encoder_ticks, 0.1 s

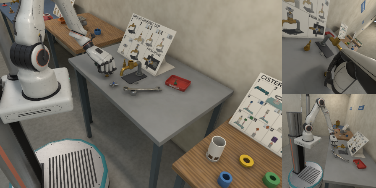R joints -54 21 135 -76 58 132, 406 209 859, 6 -6 -100, 74 -66 8, 0, tips 24 55 154, 26 77 156, 9 62 96, -14 57 86, -30 56 78. Torso joints 561. Base. Camera 223 -875 1570, 28 73 -62, 94 -33 4
1437,2288,3582,1178,2702,3548,0,24,55,154,26,77,156,9,62,96,-14,57,86,-30,56,78,561,0,0,2048

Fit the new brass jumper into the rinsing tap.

1437,2279,3583,1182,2707,3538,0,25,60,151,27,72,154,9,62,92,-14,58,82,-30,57,75,561,0,0,2048
